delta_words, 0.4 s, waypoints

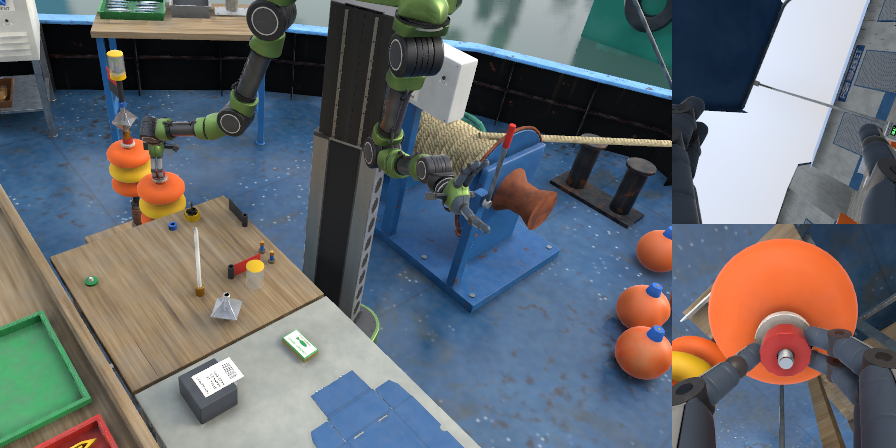R -553 1307 1857, 1 100 -2, 13 -2 -99, 34, tips 0 -26 145, 12 25 146, -12 25 146. L 410 747 1069, 25 -59 -77, 18 81 -56, 126, tips 0 75 145, 12 -74 147, -12 -74 147. Base. Camera 2178, 6 63 78, 100 -10 0

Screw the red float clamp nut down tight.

R left 1 up 1 away 2 tipaway 1 cw 62 close 15t500511497i500492498m500491498 L right 0 tipaway 0 B500500500
